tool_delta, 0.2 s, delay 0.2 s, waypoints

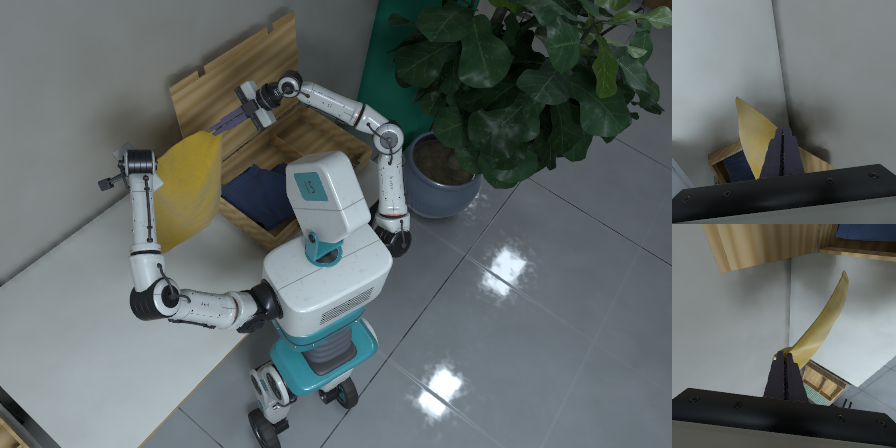R -186 1157 1098, -76 64 -14, 57 55 -60, 3. L -372 1176 926, -25 82 51, -68 -53 51, 3. Base. Camera 2528, 11 82 57, 99 -13 0

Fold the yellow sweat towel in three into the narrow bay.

R501500500499499500497 L499502499499500501497 B500500500
